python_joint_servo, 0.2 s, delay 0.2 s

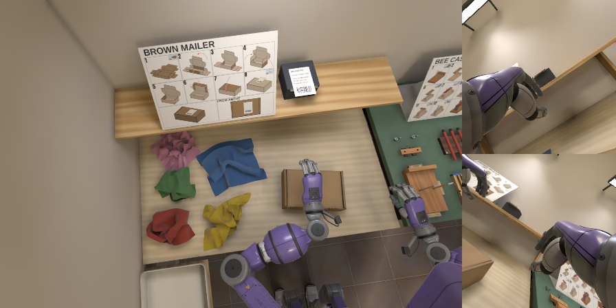R joints 84 87 -91 138 -45 -49 117, 486 -248 201, 76 13 -64, 63 10 77, 30, tips 14 25 124, 21 69 126, 4 69 126, -12 70 122. L joints 84 36 -70 120 -21 -73 76, 608 57 251, 78 -3 -62, -62 6 -78, 28, tips 15 -26 124, 21 -69 125, 4 -70 125, -12 -70 122. Torso joints 390. Base. Camera 375 358 1216, 32 -3 -95, -13 -99 -1
right.servo_j([1.465, 1.523, -1.580, 2.406, -0.790, -0.860, 2.040])
right.gripper.move(0.030)
right.move_thumb(0.014, 0.025, 0.124)
right.move_index(0.021, 0.069, 0.126)
right.move_middle(0.004, 0.069, 0.126)
right.move_ring(-0.012, 0.070, 0.122)
left.servo_j([1.463, 0.631, -1.215, 2.094, -0.362, -1.278, 1.326])
left.gripper.move(0.028)
left.move_thumb(0.015, -0.026, 0.124)
left.move_index(0.021, -0.069, 0.125)
left.move_middle(0.004, -0.070, 0.125)
left.move_ring(-0.012, -0.070, 0.122)
torso.move(0.390)
base.move(0.000, 0.000, 0.000)

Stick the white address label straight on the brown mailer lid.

right.servo_j([1.464, 1.523, -1.580, 2.405, -0.792, -0.860, 2.042])
right.move_thumb(0.014, 0.024, 0.124)
left.servo_j([1.562, 0.484, -1.187, 1.814, -0.554, -1.155, 1.410])
left.gripper.move(0.030)
left.move_thumb(0.015, -0.024, 0.125)
left.move_middle(0.004, -0.069, 0.125)
